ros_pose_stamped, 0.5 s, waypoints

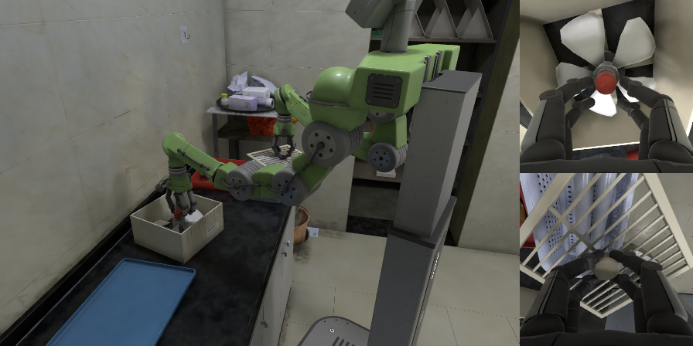R 506 -273 196, 0 0 -100, -87 -50 0, 6, tips 20 -10 145, 18 12 145, -18 8 145, -18 -10 145. L 640 197 101, -1 1 -100, 99 -12 -1, 36, tips 19 26 147, 18 -26 147, -18 -25 147, -18 25 146. Base. Camera -237 934 788, 53 -73 -43, -81 -58 0
right_pose: {position: {x: 0.5059, y: -0.2732, z: 0.1955}, orientation: {x: -0.865, y: 0.501, z: 0.002, w: 0.000}}
right_gripper: {position: 0.0061}
right_thumb: {thumb_x: 0.0198, thumb_y: -0.0102, thumb_z: 0.1448}
right_index: {index_x: 0.0184, index_y: 0.0119, index_z: 0.1453}
right_middle: {middle_x: -0.0184, middle_y: 0.0084, middle_z: 0.1453}
right_ring: {ring_x: -0.0184, ring_y: -0.0103, ring_z: 0.1455}
left_pose: {position: {x: 0.6401, y: 0.1975, z: 0.1012}, orientation: {x: -0.748, y: -0.664, z: 0.000, w: 0.010}}
left_gripper: {position: 0.0363}
left_thumb: {thumb_x: 0.0190, thumb_y: 0.0259, thumb_z: 0.1470}
left_index: {index_x: 0.0184, index_y: -0.0264, index_z: 0.1470}
left_middle: {middle_x: -0.0184, middle_y: -0.0254, middle_z: 0.1466}
left_ring: {ring_x: -0.0184, ring_y: 0.0254, ring_z: 0.1463}
base: {forward: 0.0000, left: 0.0000, turn_left: 0.000}

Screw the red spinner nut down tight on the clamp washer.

right_pose: {position: {x: 0.5056, y: -0.2730, z: 0.1961}, orientation: {x: -0.865, y: 0.501, z: 0.001, w: 0.000}}
right_gripper: {position: 0.0000}
right_thumb: {thumb_x: 0.0150, thumb_y: 0.0138, thumb_z: 0.1309}
right_index: {index_x: 0.0234, index_y: -0.0291, index_z: 0.1143}
right_middle: {middle_x: -0.0134, middle_y: -0.0276, middle_z: 0.1164}
right_ring: {ring_x: -0.0124, ring_y: 0.0257, ring_z: 0.1215}
left_pose: {position: {x: 0.6551, y: 0.2064, z: 0.1011}, orientation: {x: -0.285, y: -0.959, z: 0.002, w: 0.010}}
left_gripper: {position: 0.0367}
left_thumb: {thumb_x: 0.0190, thumb_y: 0.0260, thumb_z: 0.1470}
left_index: {index_x: 0.0184, index_y: -0.0263, index_z: 0.1470}
left_middle: {middle_x: -0.0184, middle_y: -0.0249, middle_z: 0.1470}
left_ring: {ring_x: -0.0184, ring_y: 0.0254, ring_z: 0.1459}
base: {forward: 0.0000, left: -0.0001, turn_left: 0.000}
